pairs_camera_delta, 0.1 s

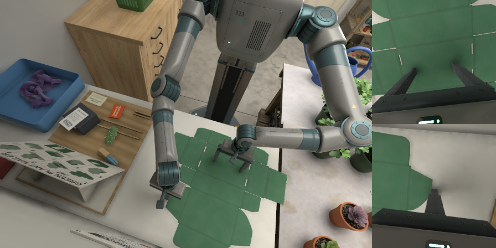R -82 314 815, -9 59 80, -92 -36 16, 0. L 203 196 904, -9 59 80, -92 -35 16, 120. Base. Camera 875, 5 -53 -85

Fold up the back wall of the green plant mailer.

R: position x=+5 y=-3 z=-10 rotation rx=-0.1 ry=+0.2 rz=-0.2 | L: position x=-1 y=+4 z=+7 rotation rx=-0.2 ry=+0.1 rz=+0.1 grip=+1
